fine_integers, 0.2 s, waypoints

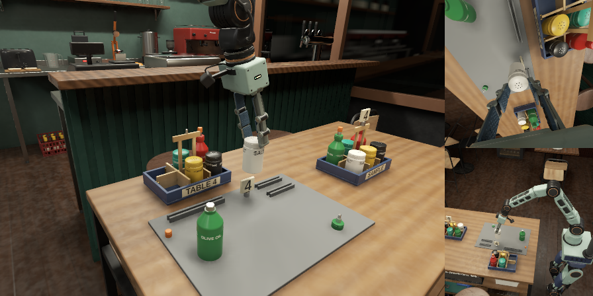R 632 -14 200, 30 -1 -96, 6 100 0, 48. Base. Camera 181 -465 416, 57 73 -37, 79 -61 2
63234,-1401,20022,831,28403,-81,4849,0,0,0

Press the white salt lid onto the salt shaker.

59749,2159,21122,590,28438,-91,3600,14,-1,0
